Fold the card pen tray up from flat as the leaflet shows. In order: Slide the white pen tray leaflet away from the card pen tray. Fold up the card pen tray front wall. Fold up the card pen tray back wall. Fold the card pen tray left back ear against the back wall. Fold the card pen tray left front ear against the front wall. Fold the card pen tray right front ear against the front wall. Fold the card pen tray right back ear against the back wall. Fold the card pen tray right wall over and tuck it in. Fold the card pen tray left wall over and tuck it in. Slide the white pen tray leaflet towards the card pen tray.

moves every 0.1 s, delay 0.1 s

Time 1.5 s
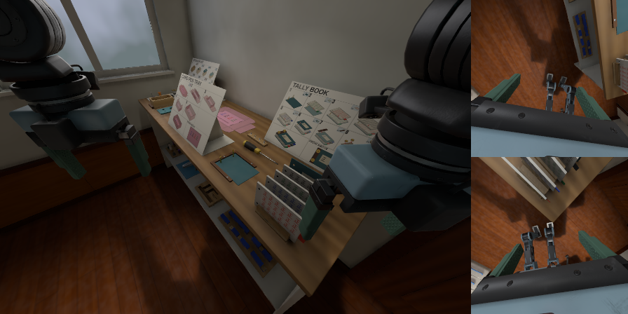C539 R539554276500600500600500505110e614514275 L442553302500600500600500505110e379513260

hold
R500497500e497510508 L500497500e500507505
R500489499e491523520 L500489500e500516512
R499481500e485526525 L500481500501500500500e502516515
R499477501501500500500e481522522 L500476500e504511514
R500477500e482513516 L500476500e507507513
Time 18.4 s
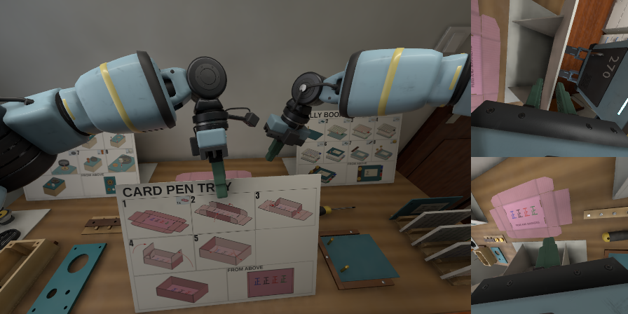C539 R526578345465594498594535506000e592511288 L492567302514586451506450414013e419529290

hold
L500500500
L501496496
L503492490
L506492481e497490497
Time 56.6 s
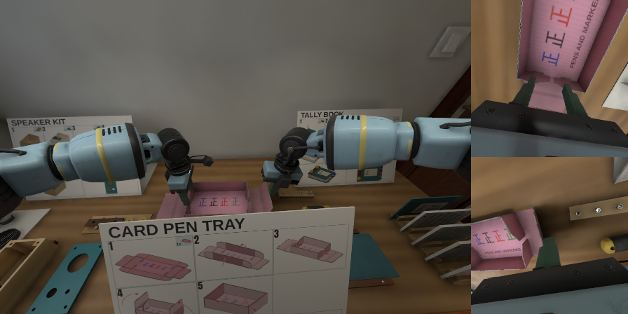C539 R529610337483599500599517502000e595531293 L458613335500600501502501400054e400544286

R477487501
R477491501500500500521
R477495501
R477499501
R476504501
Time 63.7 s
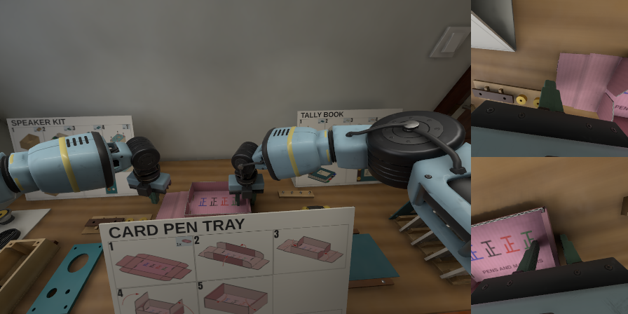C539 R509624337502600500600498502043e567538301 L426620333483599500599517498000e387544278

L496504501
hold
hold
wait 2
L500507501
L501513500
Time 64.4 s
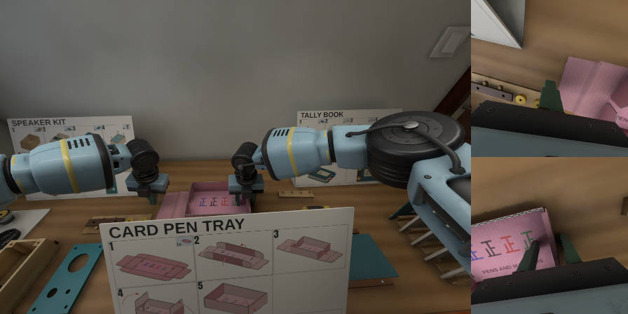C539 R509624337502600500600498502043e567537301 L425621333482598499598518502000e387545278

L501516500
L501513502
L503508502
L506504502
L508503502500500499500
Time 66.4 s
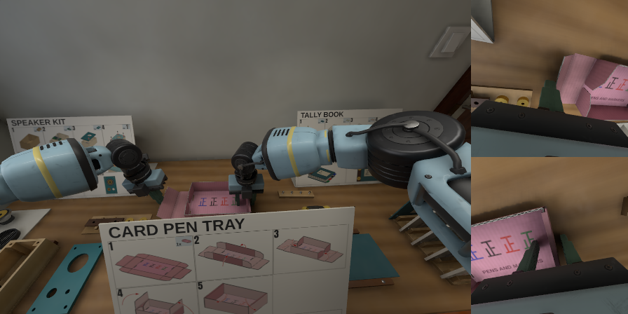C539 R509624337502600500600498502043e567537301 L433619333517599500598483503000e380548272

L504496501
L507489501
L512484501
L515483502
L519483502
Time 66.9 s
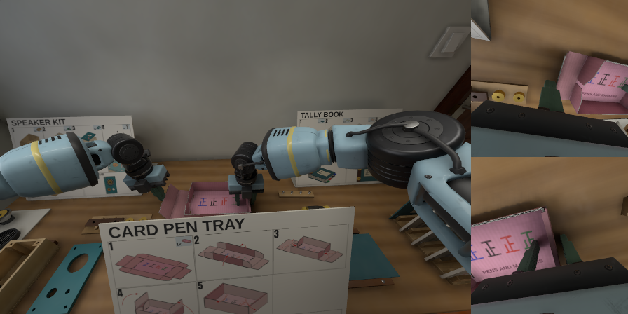C539 R509624337502600500600497502043e567537301 L438613333517598500598483503000e382546273

L522484502500501500512
L522487502e511491509
L521490501500500500518e511493509
Re494503500 L522495501e512495509
L523499502
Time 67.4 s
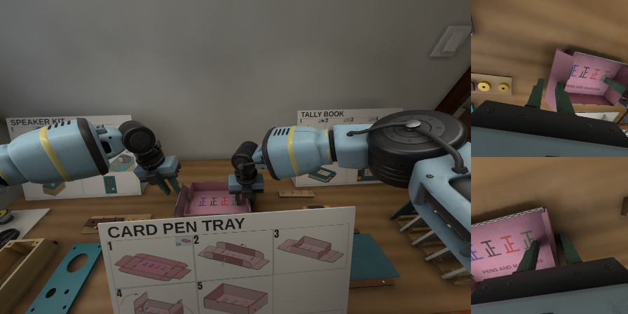C539 R509624337502600500600498502043e567537301 L449606333517599501598483502024e387542278

L523504502
L523508502499500501503
L518511502499500506500
L512514502500500512500
L507514502500500512500
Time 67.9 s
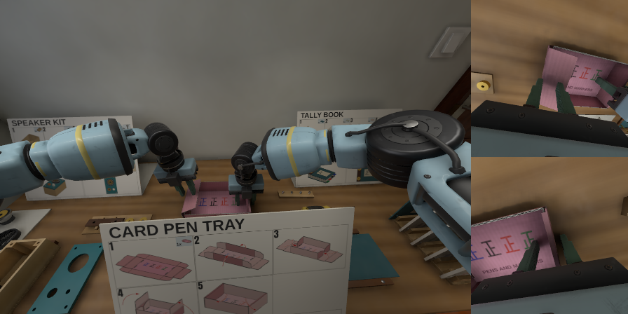C539 R509624337502600500600498502043e567537301 L460610334508600500600492503027e398543285

L504512502500500509500
L503512501
L504514501
L502515501499500500500
hold
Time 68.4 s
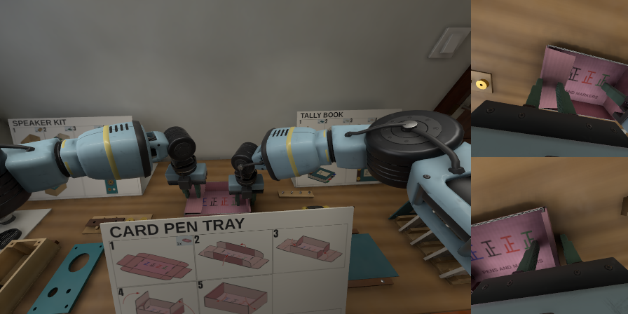C539 R509624337502600501600498502043e567537301 L463613334500600501600500503027e403543288

L499511501
hold
hold
hold
hold
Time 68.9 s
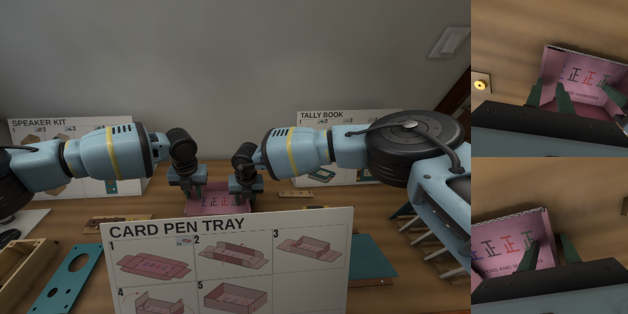C539 R509624337502600501600498502043e566537301 L463613334499600500600501503027e403543288

L496505501499500507500e510493504
L491501501499500513500e514490505
L486500501499500505500e498495499
L482500501500500493519
L481502501500500487500
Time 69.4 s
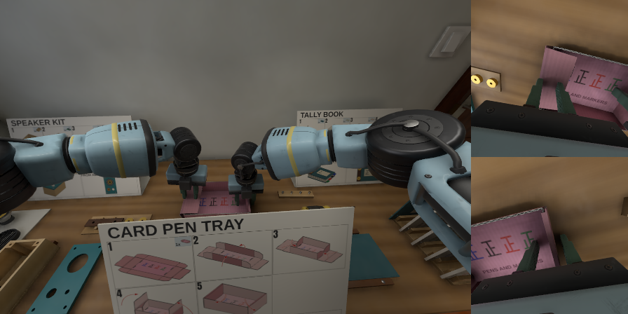C539 R509624337502600500600498502043e567537301 L457612334493600500600507503028e402540287

L486504501500500486529
L494504501500500490500
hold
L500502502
L500502502500500499500
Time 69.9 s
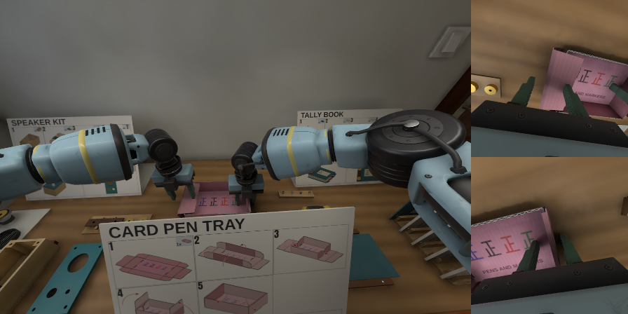C539 R509624337502600501600498502043e567537301 L454613334507600500600493503057e394543283

L499504501500500492500
L498505501500500485500
L497506501500500482500
L499506502500500483500
L506504502500500488500
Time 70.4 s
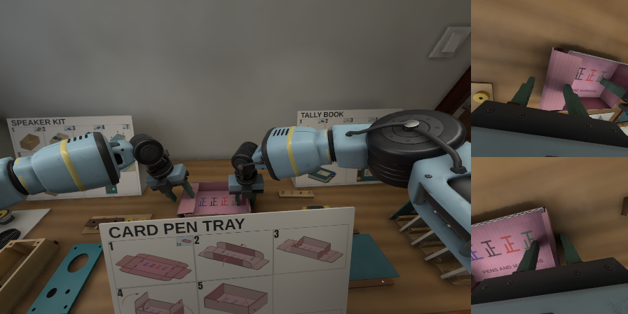C539 R509624337502600501600498502043e567537301 L454615334531595501595469502057e386550277

L513501502500500495490
L517500502500500504500e514493511
L515500502500500511480
L508503501499500516500
L501507501499500518493
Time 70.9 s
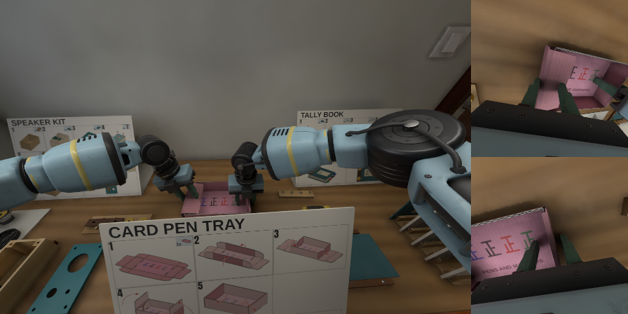C539 R509624337502600501600498502043e567537301 L460615334522598500597478502036e393547282

L497511501499500518500
L495513502499500516495
L493509502500500512500
L491505501500500507488
L493501501500500504500
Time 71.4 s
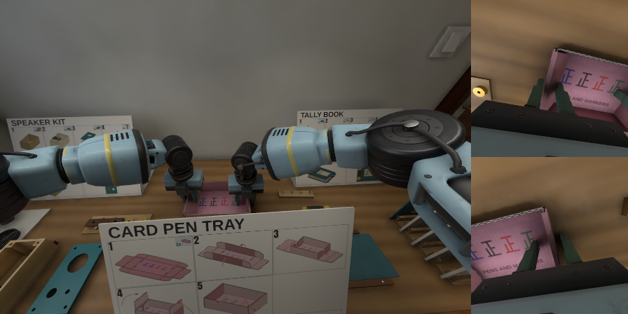C539 R509624337502600501600498502043e567537301 L458619334498600500600502502013e401545286

L496500501500500503487
L497501501499500503500
L497501501499500504500
R500501501500500500500 L500501501500500500500
hold
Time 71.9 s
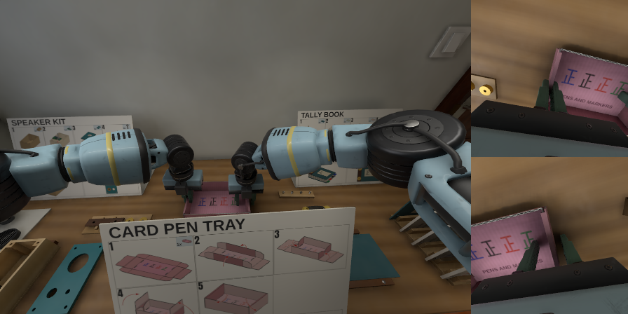C539 R509624336501600500600499502044e567537300 L457618334496600500600504502006e401545286

hold
hold
hold
R500501500 L500502500500500508500
L499504500500500514500
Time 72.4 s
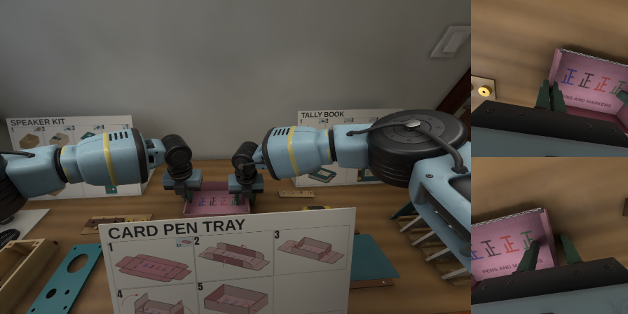C539 R509624337502600501600498502044e567537300 L457618334495600500600505503006e403544286

L498506500500500517500
L498508500500500517500
L498510500500500516500
L497511500500500515500
L498512500500500511500
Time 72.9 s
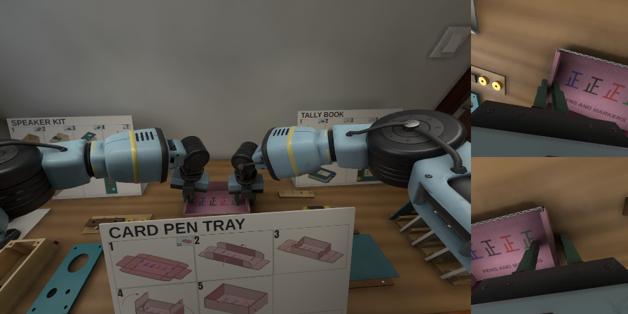C539 R509624337502600501600498502044e567537301 L456618334471596499596529502012e413543291

hold
hold
R500495501 L499509500500501501504
R500488501 L499507500500501499520
R501480501 L500503500500500498500
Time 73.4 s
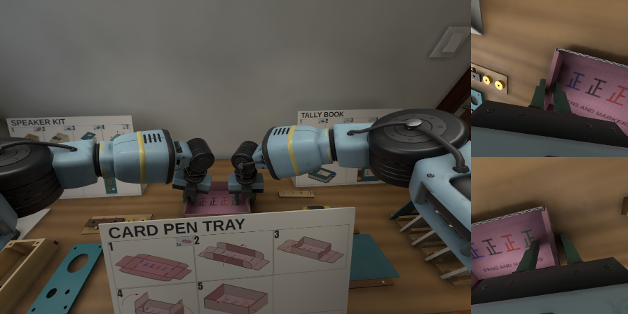C539 R509622336502600500600498502044e568535300 L456620333469595499595531502031e414544290

R501473500 L501493500501500496503
R502469499499500501500 L501485500501500493500e488490496
R504467499 L501477500500500491500
R509466497500500502500 L503470499499502489500
R515465496500500504500e525478491 L504467497498505489500
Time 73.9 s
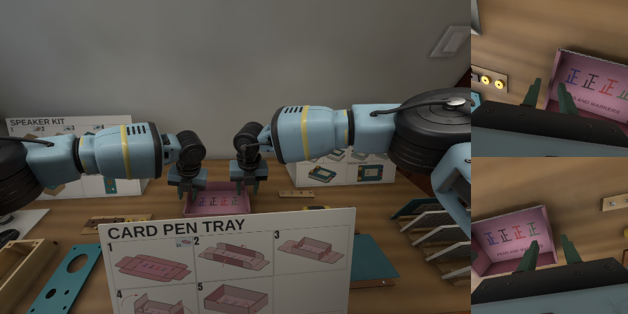C539 R511605336500600500600500502044e574526298 L457611333483599499599517501034e407539288

R521463494499500504500 L506466495497510491500
R525461494499500504500 L508467492496515494504
R526461494500500505500 L509466492495517496500e500484498
R526461494500500505500 L509466491494517496500
R525461494499500505500 L509466491495518496500
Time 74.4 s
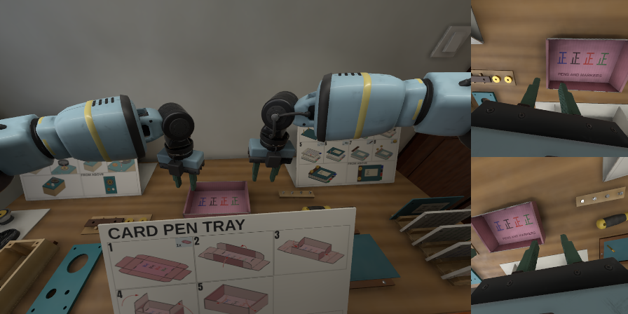C539 R524584332491600500600509502044e591517290 L461592330494600494597504475038e403532286

R524463494499500504500 L508467491495518496500
R521467495499500503500e522489484 L508467491495517496500
R518471496499500503500e518490485 L508467491494517496500
R514478497500500503500 L508467490494518497500
R510485497500500502500 L509468490495518496500
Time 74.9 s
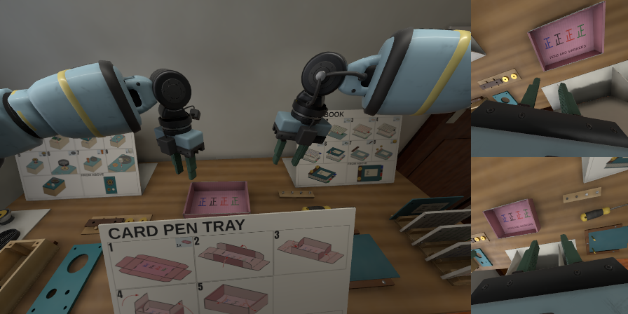C539 R535567330483599500599517502044e603512282 L466574325498599486583493444038e406526285

R506492498 L510470490495517496500e509487500
L510473488495517496503e510486500
L511476486495518496500e510484499
L513479484495517496500e511484499
L516482481494516494500
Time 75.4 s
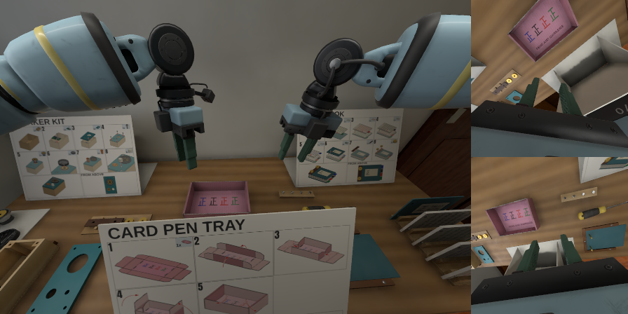C539 R536565329483599499598517502044e604511281 L472560318500597477559482422041e411518285

L519486477493515492500
L522490473493515491500
L526495470493514490500
L528500467493514490500e505508504
L528503465493514490500e506507504
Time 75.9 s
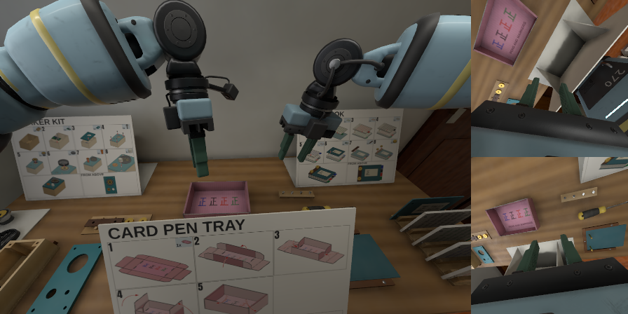C539 R536565329483599499599517502044e604511281 L485555303508593464531463412041e414521287

L527505467493513490500
L525504470494512491500
L520503476495509493500
L515502482496506494500
L507502490498504497500
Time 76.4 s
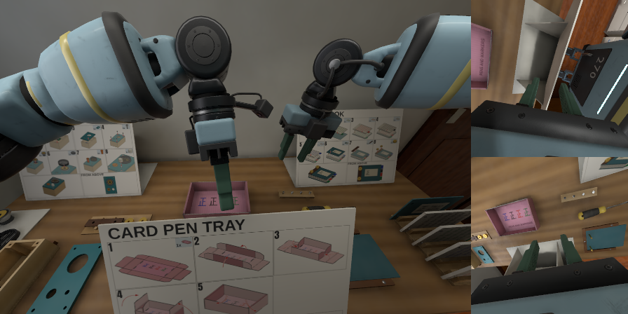C539 R536565329483599499599517502044e604511281 L497557288514587453508452413041e418526289

hold
hold
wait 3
R500500499 L500500499
R500499498
R500499499
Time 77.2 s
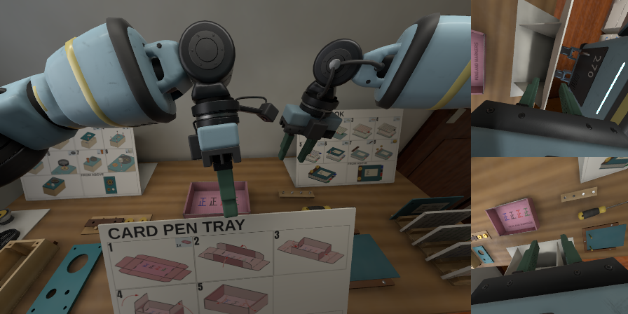C539 R536565329483599499599517502044e605511281 L497557287513587453506451413041e418526289

hold
hold
L501508495499499499500
L503516490498499499500
L503519489
L503518490499500500493e499506501
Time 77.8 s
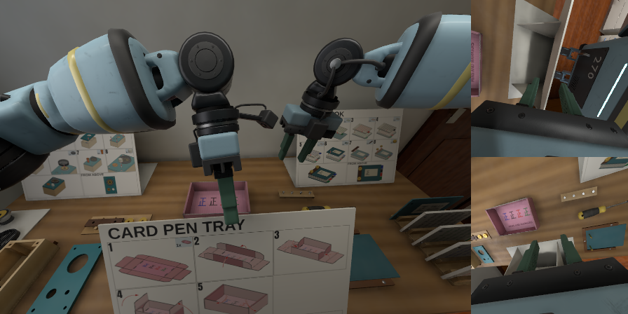C539 R536565329483599499599517502044e605511281 L498561284515586451506450414041e417530290

L502514492
L501509495
L500505498
hold
hold
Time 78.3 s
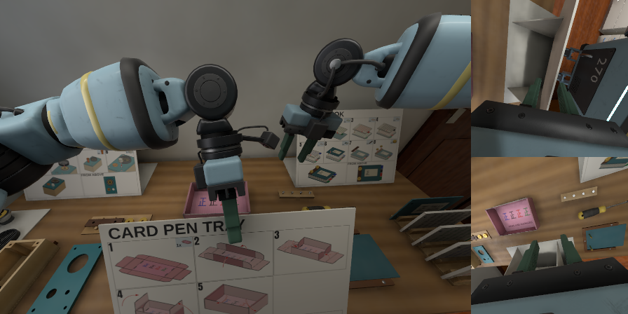C539 R536565329483599499599517502044e604511281 L499567281515586451506449414034e417531290

L500499500500500500466
hold
L500500500
hold
hold
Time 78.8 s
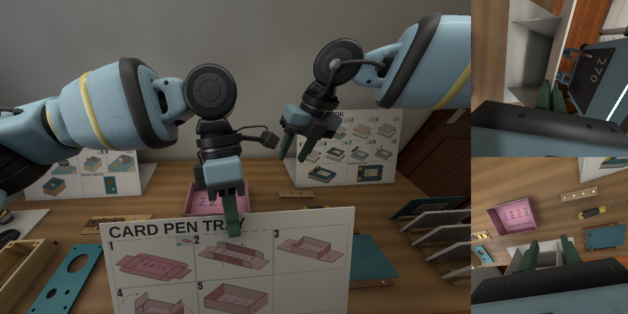C539 R536565329483599499599517502044e604511281 L499567281515586451506449414003e417531290

hold
L500500501
L498496506
L496492512
L493492521500500500500
L491496528
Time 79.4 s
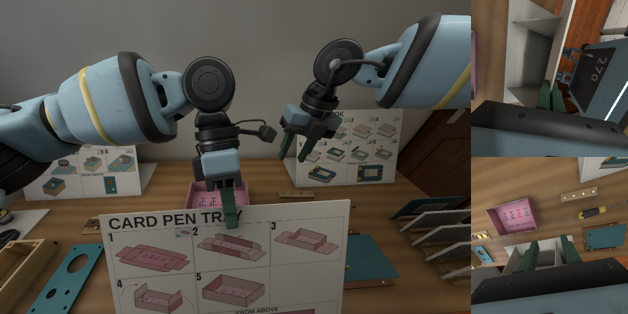C539 R536565329483599499599517502044e604511281 L497565287514586451506450414003e417531290

L490499529
L491501526e501501501
L494504517e500501501
L497507508e499503500
L499506503
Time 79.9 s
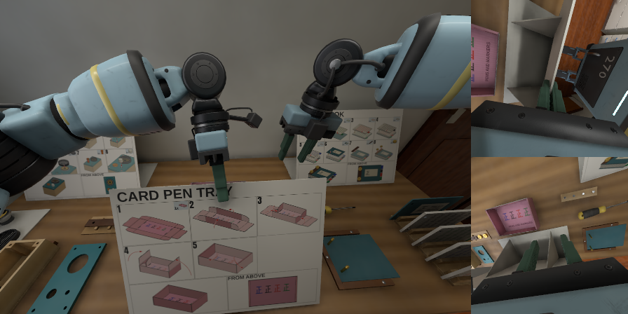C539 R536565329483599499599517502044e604511281 L493566298514586451506450414003e417532290

L500501501
hold
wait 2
L500500500500500500512
hold
hold
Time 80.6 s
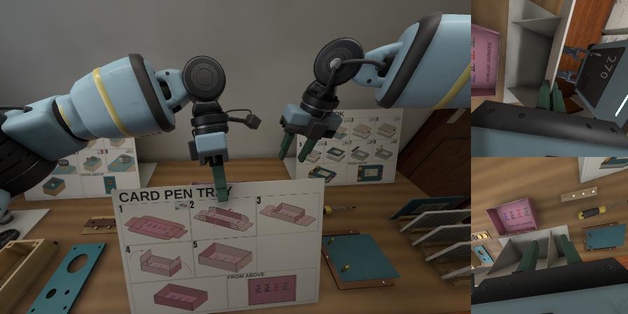C539 R536565329483599499599517502044e605511281 L493567298515586451506450414015e417532290

hold
L500500500500500500517
L500499500
L500497502500500500506
L498491506
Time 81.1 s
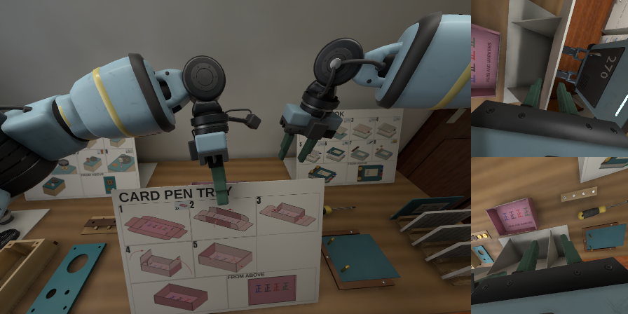C539 R536565329483599499599517502044e604511281 L493566298515586451506450414035e417532290

L497483509500500500504
L496475513
L496471516500500500504
L496469518e512482498
L495469518e514480498
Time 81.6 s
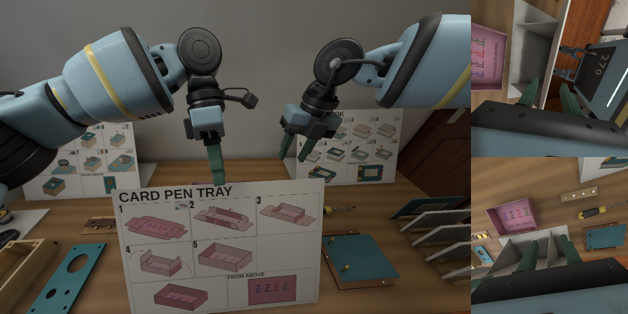C539 R536565329483599499599517502044e605511281 L491555305515586451506450414043e421525290

L496473515
L497480511
L498490506
L499497502500500500503
hold
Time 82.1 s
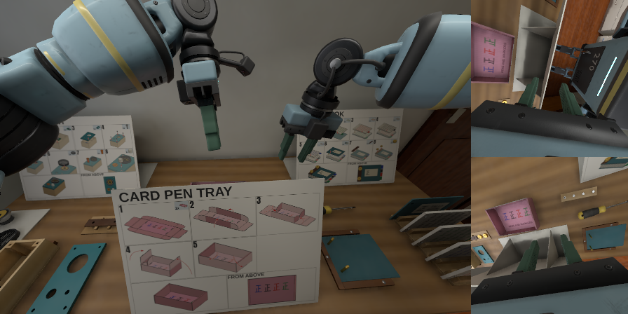C539 R536565329483599499599517502044e604511281 L489544311515586451506450414043e426521289

hold
hold
hold
hold
hold
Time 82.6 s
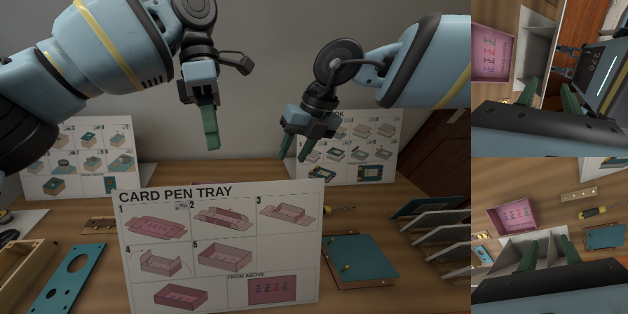C539 R536565329483599499599517502044e604511281 L489544311515586451506450414046e426521289

hold
hold
hold
hold
hold
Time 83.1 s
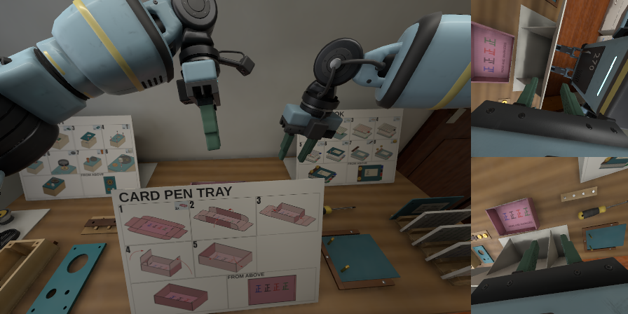C539 R536565329483599499599517502044e604511281 L489544311515586451506450414046e426521289

done
